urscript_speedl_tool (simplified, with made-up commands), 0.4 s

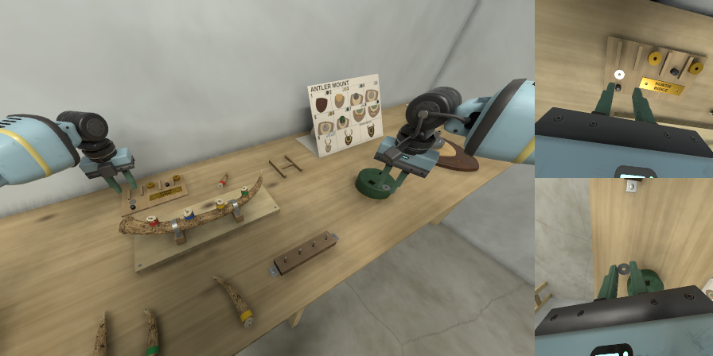R 320 356 366, 0 100 0, -75 0 67, 21. L -448 426 431, 0 100 0, 90 0 44, 32. Base. Head 0 42. Camera 1366, 0 67 74, 100 0 0

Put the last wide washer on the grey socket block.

right: speedl(in_tool([0.000, 0.000, 0.000, 0.00, 0.00, 0.00]), a=5)
right: rq_move(226)
left: speedl(in_tool([0.012, -0.013, 0.009, -0.02, 0.01, -0.08]), a=5)
left: rq_move(181)
set_base([0.000, 0.000, 0.000])
set_head([0.00, 0.00])
